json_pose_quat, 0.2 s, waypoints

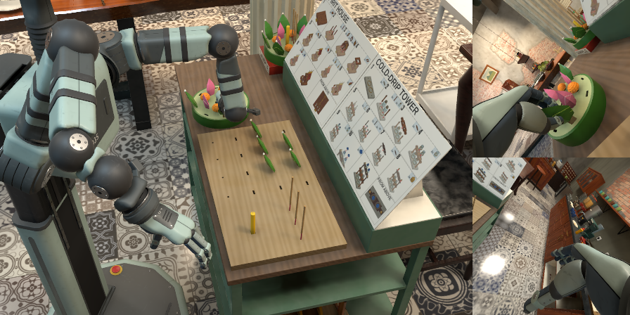R 443 -331 438, 0 0 -100, 100 0 0, 81, tips 13 -10 103, 18 89 104, 3 90 105, -11 90 102. L 298 517 93, -21 34 -92, 40 -83 -40, 8, tips 13 -30 104, 20 -51 105, 6 -50 105, -8 -34 53. Base. Camera 695 -876 1214, -19 71 -68, 97 24 -2
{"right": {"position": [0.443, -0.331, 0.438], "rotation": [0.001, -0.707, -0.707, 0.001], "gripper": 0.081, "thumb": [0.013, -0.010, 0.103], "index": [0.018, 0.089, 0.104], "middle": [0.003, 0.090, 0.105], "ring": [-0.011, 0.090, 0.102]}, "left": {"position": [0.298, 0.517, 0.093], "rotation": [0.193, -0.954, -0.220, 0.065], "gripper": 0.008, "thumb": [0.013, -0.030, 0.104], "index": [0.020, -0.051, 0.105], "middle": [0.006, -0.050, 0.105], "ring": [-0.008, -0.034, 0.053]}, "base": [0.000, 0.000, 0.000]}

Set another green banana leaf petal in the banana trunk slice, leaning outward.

{"left": {"position": [0.297, 0.517, 0.091], "gripper": 0.000, "thumb": [0.013, -0.034, 0.103], "index": [0.020, -0.049, 0.104], "middle": [0.005, -0.048, 0.105]}}
